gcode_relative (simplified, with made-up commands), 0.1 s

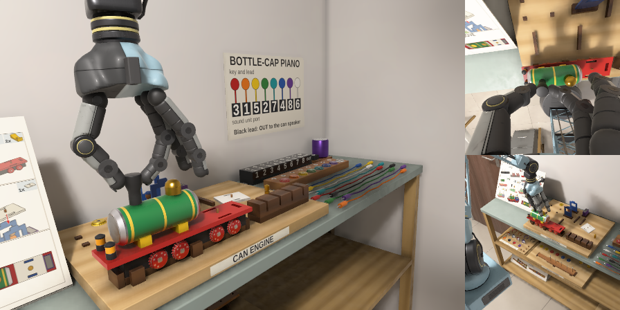R 669 265 180, 0 0 -100, -5 -100 0, 19, tips 0 -23 175, 30 95 176, 0 20 178, -30 94 176. Camera 229 402 280, 80 -57 -19, -59 -81 -6

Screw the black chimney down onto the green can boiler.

G91 G1 X0.0 Y0.0 Z0.0 A0.0 B0.0 C0.0 S19.5
M100 (middle) 0.0 1.2 -0.9
